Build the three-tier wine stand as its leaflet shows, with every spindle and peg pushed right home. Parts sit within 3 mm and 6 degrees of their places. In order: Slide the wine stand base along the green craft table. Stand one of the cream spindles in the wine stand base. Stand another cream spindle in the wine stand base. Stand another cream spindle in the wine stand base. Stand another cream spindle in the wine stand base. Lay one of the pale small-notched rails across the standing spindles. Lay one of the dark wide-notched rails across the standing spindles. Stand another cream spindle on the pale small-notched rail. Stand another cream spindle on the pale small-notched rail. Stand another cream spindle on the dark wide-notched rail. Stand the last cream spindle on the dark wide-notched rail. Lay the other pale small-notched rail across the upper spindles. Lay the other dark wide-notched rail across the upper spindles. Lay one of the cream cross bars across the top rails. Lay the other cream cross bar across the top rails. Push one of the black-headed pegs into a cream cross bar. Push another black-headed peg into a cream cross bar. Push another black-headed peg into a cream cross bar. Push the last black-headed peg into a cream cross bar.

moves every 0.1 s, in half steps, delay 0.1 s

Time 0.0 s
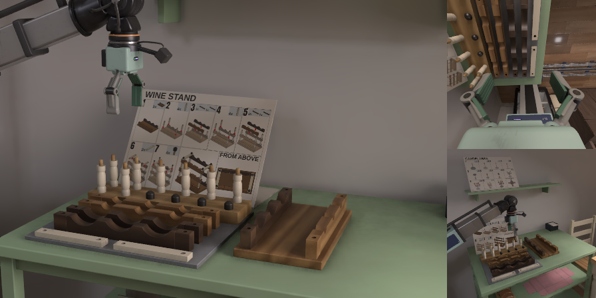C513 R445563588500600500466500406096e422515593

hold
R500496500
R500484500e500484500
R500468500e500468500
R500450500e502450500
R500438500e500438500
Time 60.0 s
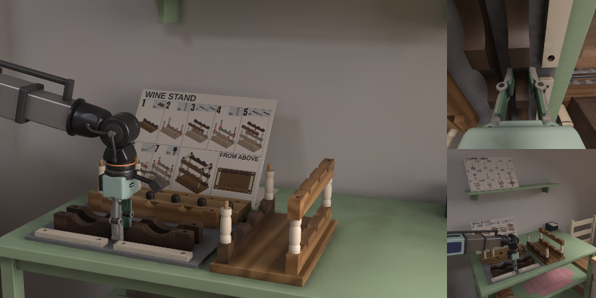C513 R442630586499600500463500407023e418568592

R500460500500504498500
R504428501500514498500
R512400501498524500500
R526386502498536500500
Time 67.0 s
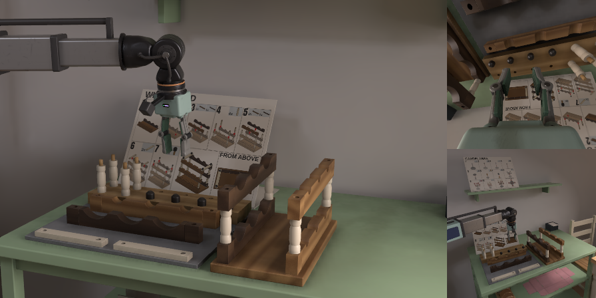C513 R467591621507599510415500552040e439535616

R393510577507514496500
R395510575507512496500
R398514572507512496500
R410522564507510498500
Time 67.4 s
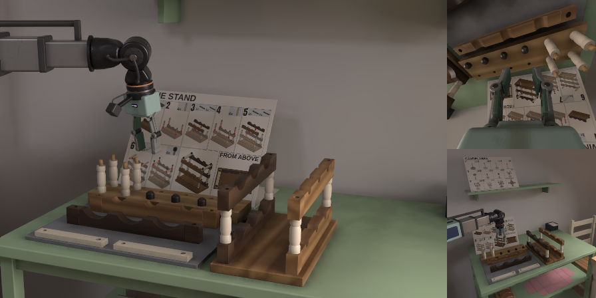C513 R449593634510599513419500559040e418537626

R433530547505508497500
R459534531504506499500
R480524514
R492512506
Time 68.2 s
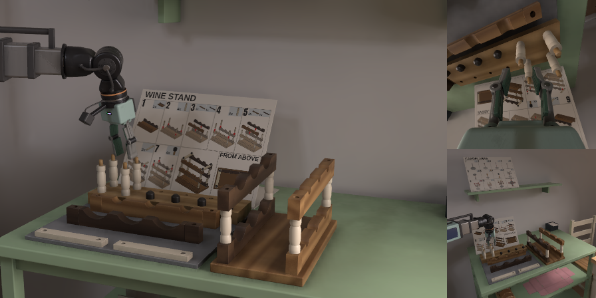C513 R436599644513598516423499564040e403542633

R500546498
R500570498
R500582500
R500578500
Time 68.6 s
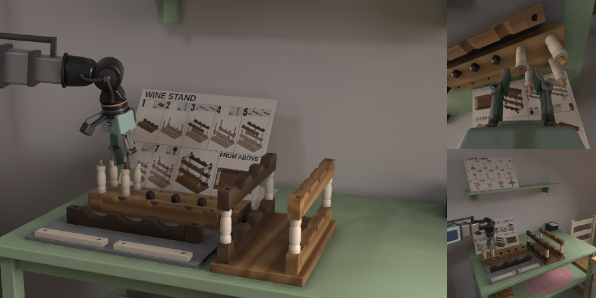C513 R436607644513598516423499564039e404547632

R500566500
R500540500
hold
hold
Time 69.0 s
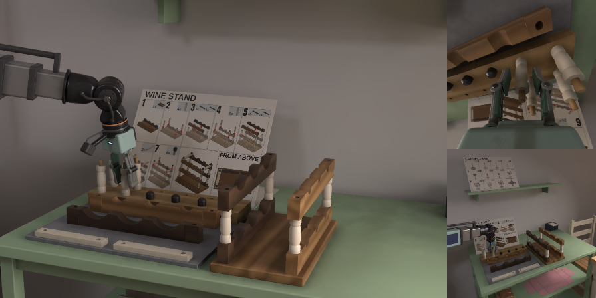C513 R436617644513598516423499564040e404557632

hold
R500500500498498500460
hold
hold
R500500500500500500500
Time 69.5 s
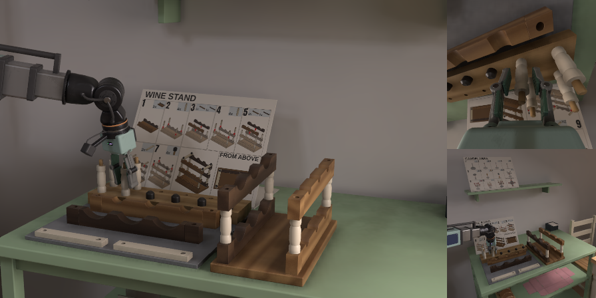C513 R436617644513598516422500563022e404557633

hold
hold
R500498500
R500482500
R504462499
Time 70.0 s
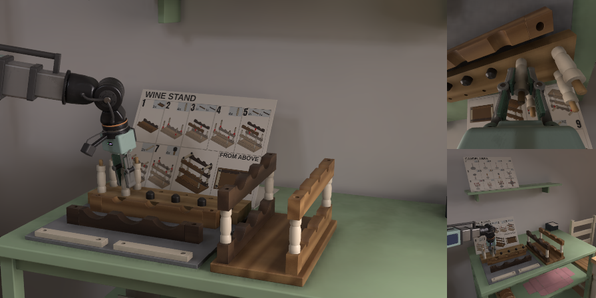C513 R436617644513598516422500563020e404557633

R524438494500502500500
R550426488
R583426479502502500500
R607436475502502500500
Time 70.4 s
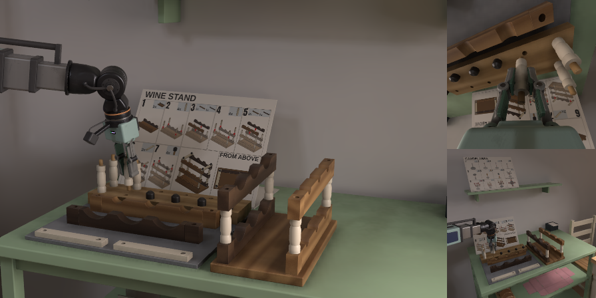C513 R439609643513598516423500564020e407550632

R621444470
R625450469500504500500
R627450467
R625452467
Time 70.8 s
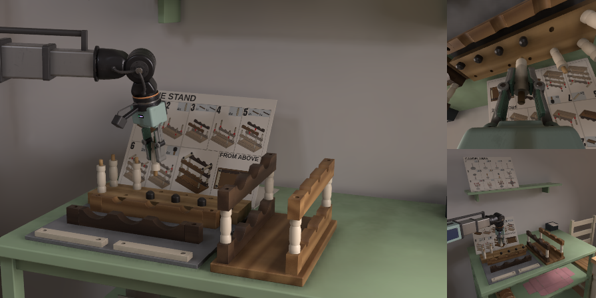C513 R461597637513598516424499565020e431540627

R627450467500502500500
R625452467500502500500
R625450467500504498500
R625450467
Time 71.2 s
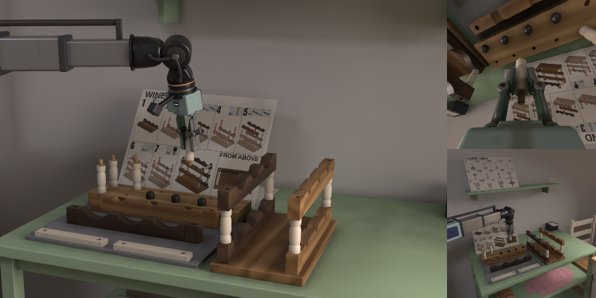C513 R480590632513598516425499566020e447535623

R625452467
R627452467498502500500
R625450467498504500500
R625450467
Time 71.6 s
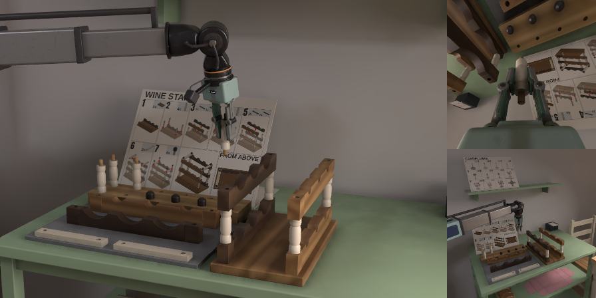C513 R504580626514598516426499567020e474525617

R625450467
R627452467500502500500
R627454469
R627458467500504500500
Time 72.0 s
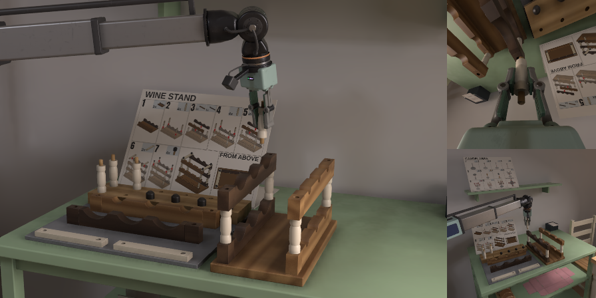C513 R523573621514598515427500568020e490519613

R630468466
R628484465
R616514471500502498500
R596544476500502498500
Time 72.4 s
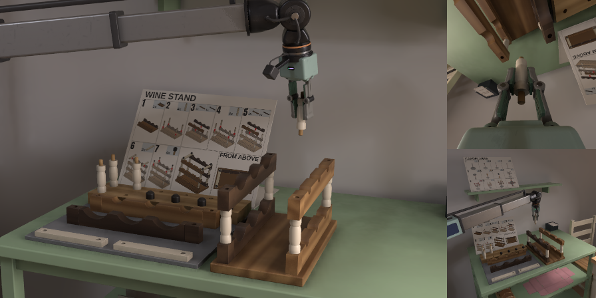C513 R545567615514598515428499569020e512514608

R563558485
R533558492
R511538497
R502518499
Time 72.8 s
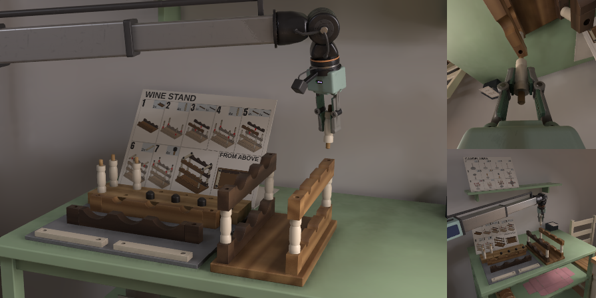C513 R558575611514598515428499570020e525521605

R500506500
hold
hold
hold
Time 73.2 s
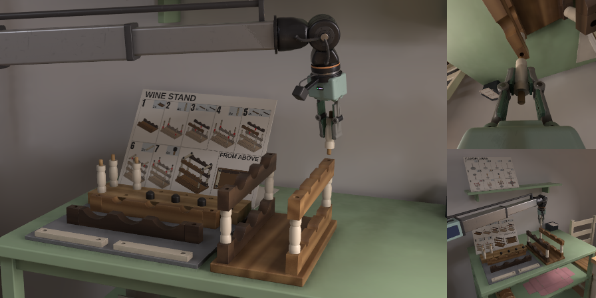C513 R558578611515598515428500570020e525523605

R500510502
R500518502
R500524502
R500524502
R500522502
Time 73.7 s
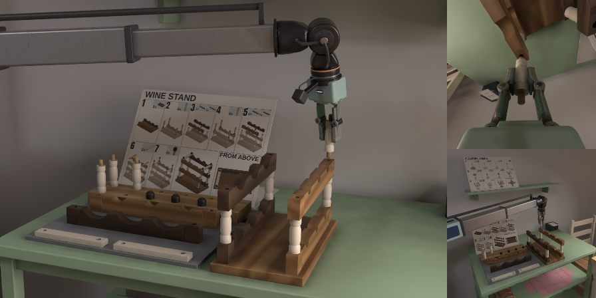C513 R558580612514598515428500570020e525526605

R500522500
R500522500
R500520500
R500514500
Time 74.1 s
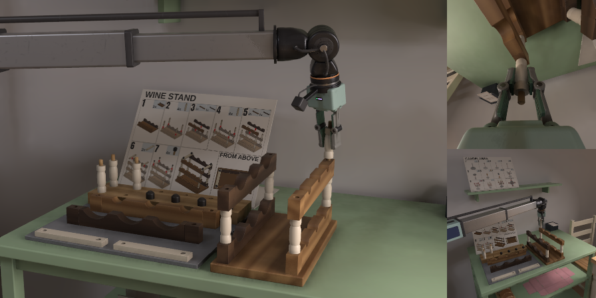C513 R558584612514598515428500570020e525529605

hold
hold
R500506500500500500520
hold
hold
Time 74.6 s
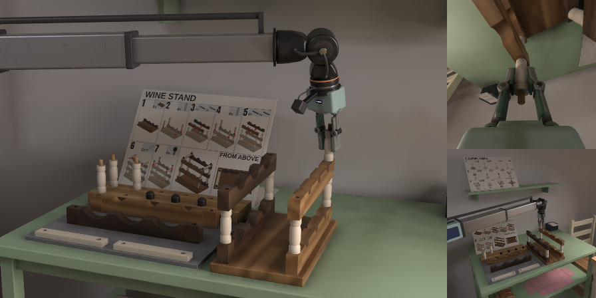C513 R558585612515598515428500570020e525530605

hold
hold
hold
R500496500
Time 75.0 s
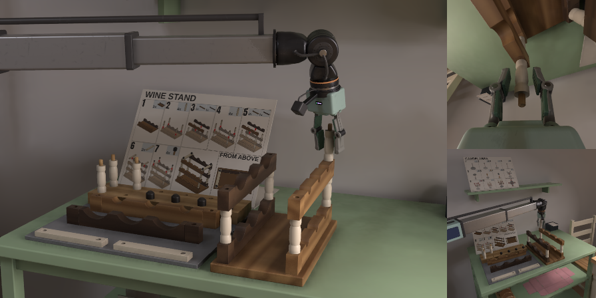C513 R558586612515598515428500570040e525531605

R500480500
R500456500
R500424500
R494402501
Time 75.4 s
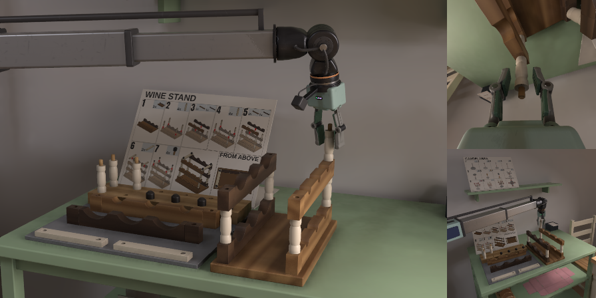C513 R558582612515598515428500570040e525528605

R462412513498500501500
R421440528497498503500
R391478543495498505500
R377504548495498505500
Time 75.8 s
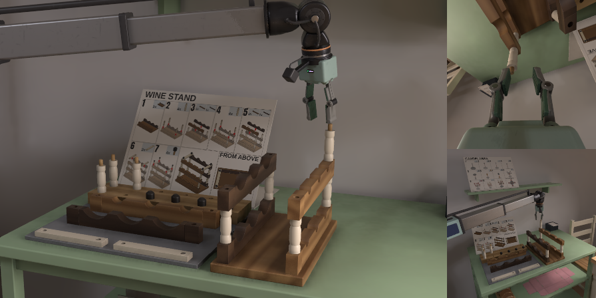C513 R548568616513598514428500569040e515515609

R373518549495498505500
R371524549497496505500
R370526551497496505500
R370526551497496505500
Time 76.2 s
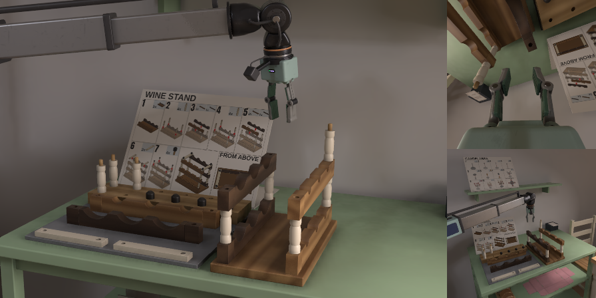C513 R526571624511599511427500568040e495518618

R373526549495498505500
R373526549495498505500
R372526551495498505500
R371526549495498505500
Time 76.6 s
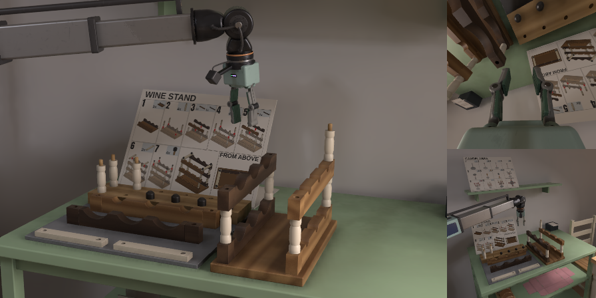C513 R507575632508599509426500567040e480520625

R371526549495498505500
R371526549495498505500
R372526551497496505500
R372526551497496505500
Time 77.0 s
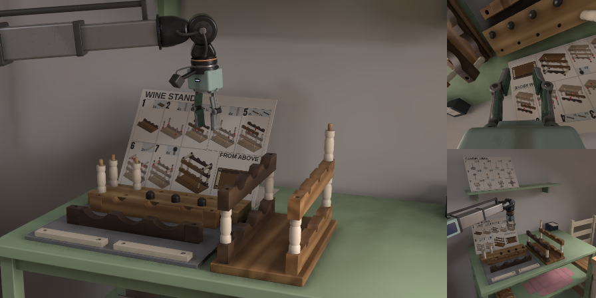C513 R485580641506600506425501566040e459524634

R371524549497496505500
R371526549495498505500
R373530549495498505500
R377538548495498505500
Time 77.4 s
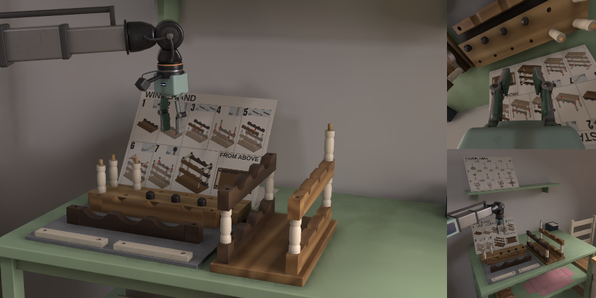C513 R463584649503600503424500565040e439528643

R388550545497498505500
R405562536497498505500
R434564525
R464560514
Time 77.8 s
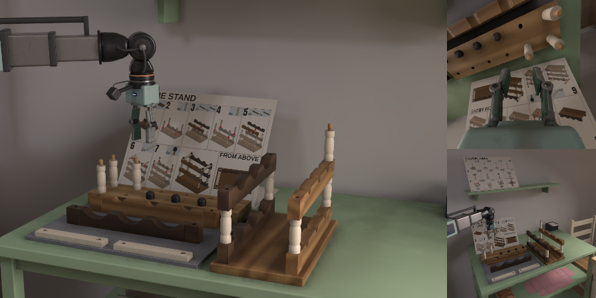C513 R443594657500600500423500564040e418538651

R486538507
hold
hold
hold
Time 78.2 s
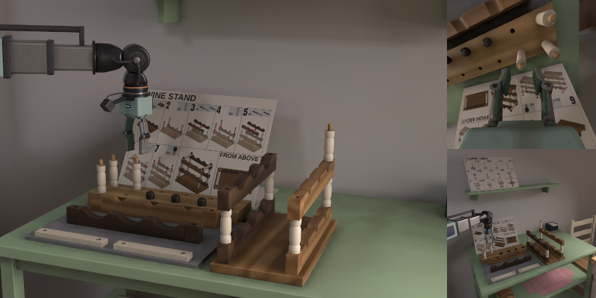C513 R441599658500600501423500564040e417542652

hold
R499524498498498501500
R497548495
R499574498
R499586498500500500500
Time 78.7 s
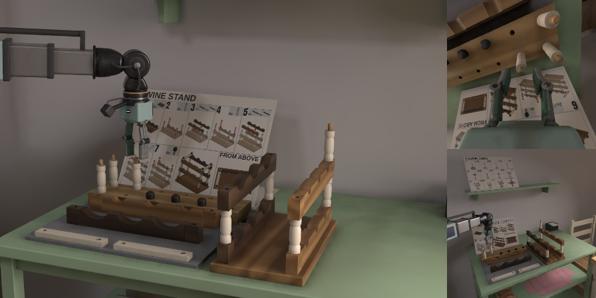C513 R441606658499600499422500563040e417547652

R500582500
R500568500
R500542500
hold
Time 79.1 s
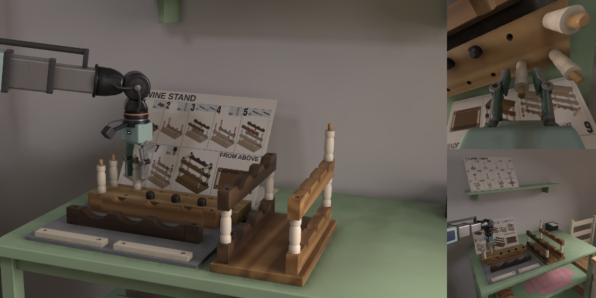C513 R441617658499600500423500563040e417556652

hold
hold
R500500500500500500460
hold
hold
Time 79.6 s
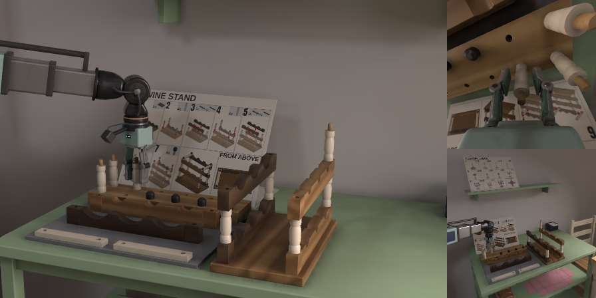C513 R441619657499600500423500563040e417558652

hold
hold
hold
R500498500
R500482500
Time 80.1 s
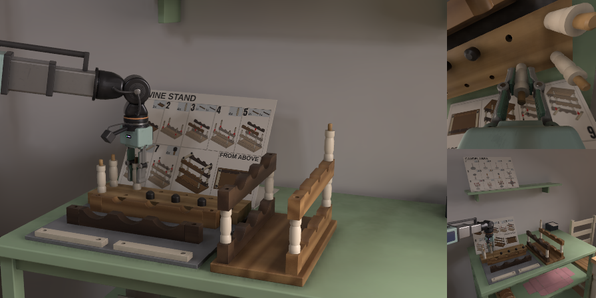C513 R441619657499600500423500563020e417558652

R502462499
R515440481
R532428461500498500500
R554432433
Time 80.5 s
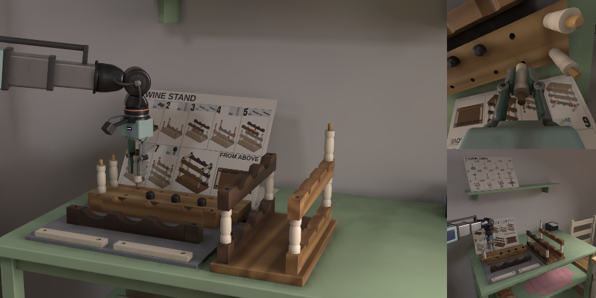C513 R443610655499600500422500563020e419551650

R568442416
R575452403500498500500
R578456400500496500500
R579456398
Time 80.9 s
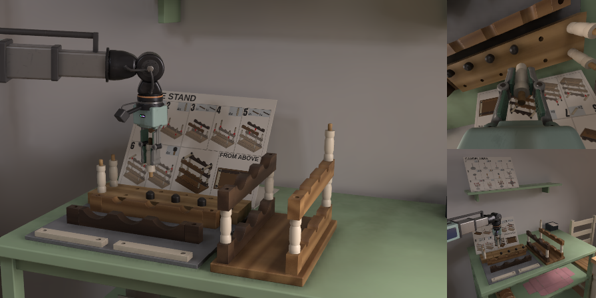C513 R453602642499600500422499562020e427545641

R581458396498496500500
R581458396
R581458396
R579458398498498500500
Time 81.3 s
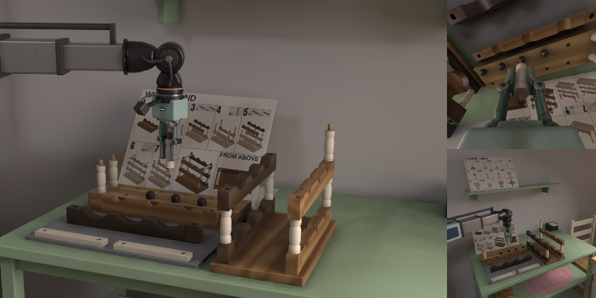C513 R469594622499600500420499560020e444537622

R579460398500496500500
R579458398
R581460396
R581458396498498500500
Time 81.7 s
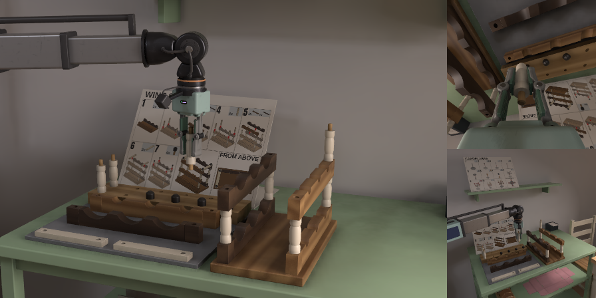C513 R480587606499600500419499559020e454532610

R581458396498496500500
R579458398
R579460398
R579460398500498500500
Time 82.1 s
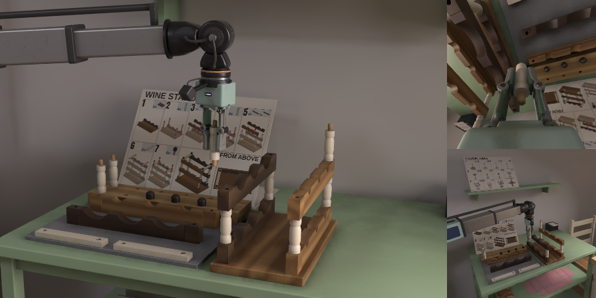C513 R496579586499600500418499558020e471524591

R581458398
R581458396500496500500
R581458396
R579462396498496500500
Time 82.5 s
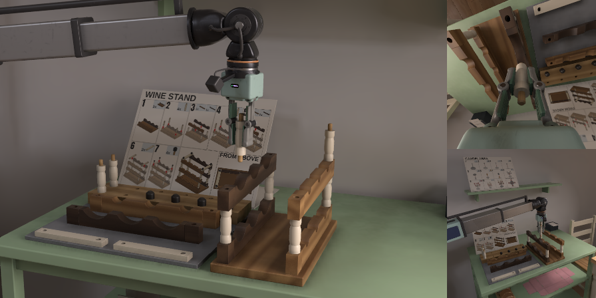C513 R507573571499600500417499556020e482519579

R579466396
R581478396
R581492396500498500500
R572522407500496500500
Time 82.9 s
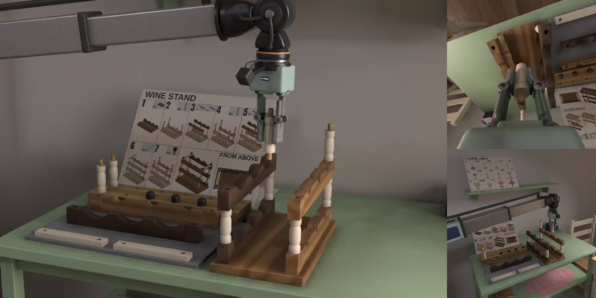C513 R521568553499600499417499555020e496514562

R560548424
R539562450
R521560474
R506540491
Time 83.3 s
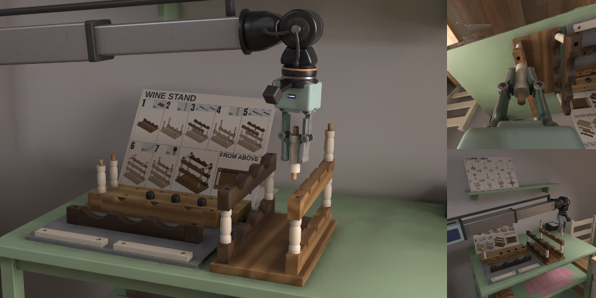C513 R531576541499600500416499554020e507519549

R500518498
hold
hold
R502504500
R505506503
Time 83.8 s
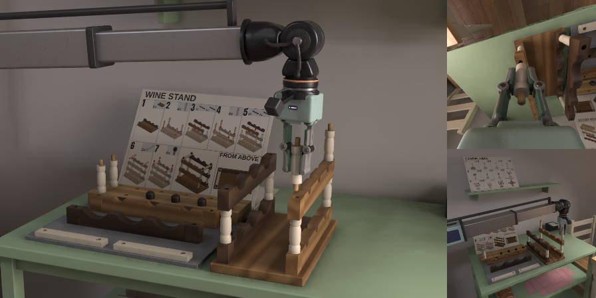C513 R531579540499600499416499554020e508524548

R505512503
R504514501
R500518500
R500520500
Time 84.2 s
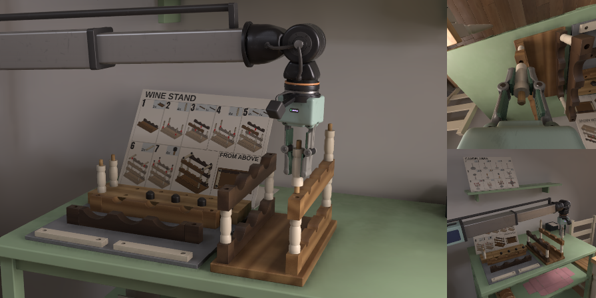C513 R532581540499600499416499554020e509525549

R500522500
R500524500
R500522500
R500520500
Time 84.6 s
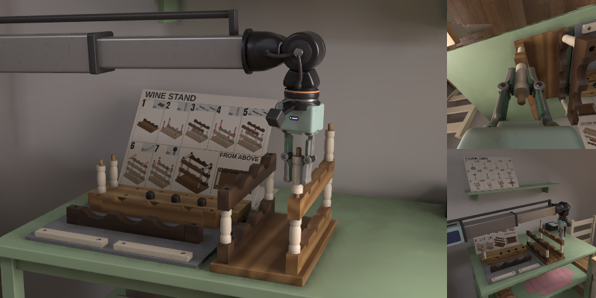C513 R532584540499600499416499554020e509528549

hold
R500508500
hold
hold
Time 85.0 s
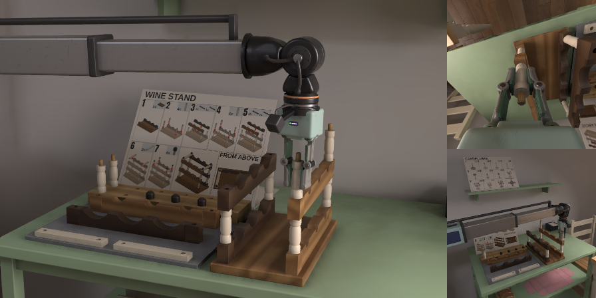C513 R532586540499600499416500554020e508530549

R500502500
hold
hold
hold
R500500500
hold
hold
hold
R500500500500500500520
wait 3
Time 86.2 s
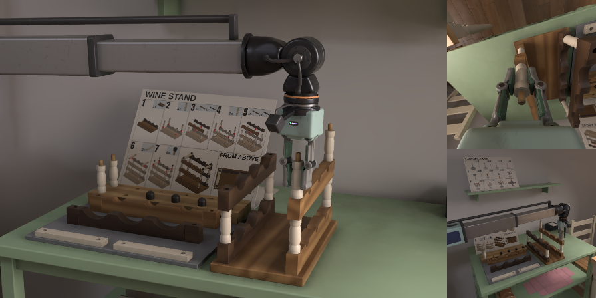C513 R532586540499600499416499554032e508530549

R500496500
R500482500
R500462500
R498428500
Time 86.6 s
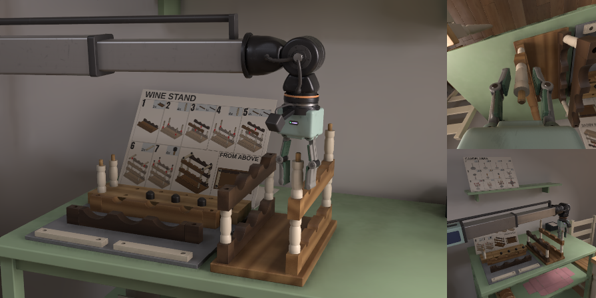C513 R532585540499600499416499554040e508528549

R493402504
R474396520
R452410544500498500500
R429444569
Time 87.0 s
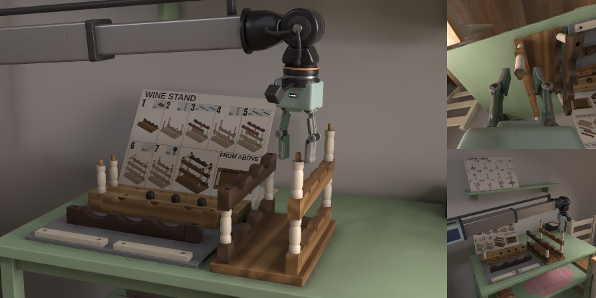C513 R529569542499600499416500554040e505513551

R414476584500498500500
R405506592500498500500
R403522592
R403528594500498500500
